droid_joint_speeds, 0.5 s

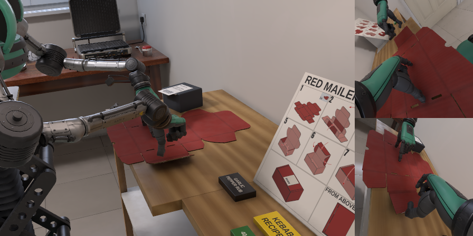R joints 18 54 -33 105 77 -45 -36, 449 -182 51, 9 12 -99, 55 82 15, 29, tips 19 17 107, 16 78 107, 6 44 74, -10 40 66, -22 39 60. L joints 34 32 -47 88 72 -64 -59, 453 73 13, 6 -1 -100, -5 100 -1, 69, tips 15 11 123, 15 -103 124, 6 -43 72, -10 -41 64, -21 -39 58. Torso joints 304. Base. Camera 199 -1184 543, 25 90 -36, 95 -30 -8

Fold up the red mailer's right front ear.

[-0.25, -0.08, -0.14, 0.28, -0.62, 0.13, 0.46, 0.69, -0.005, 0.000, 0.001, 0.000, 0.000, 0.000, 0.000, 0.000, 0.000, 0.000, 0.000, 0.000, 0.000, 0.000, 0.000, 0.00, 0.00, 0.00, 0.00, 0.00, 0.00, 0.00, 0.31, 0.000, 0.000, 0.000, 0.000, 0.000, 0.000, 0.000, 0.000, 0.003, 0.000, 0.000, 0.000, 0.000, 0.000, 0.000, 0.000, 0.000, 0.000, 0.000]
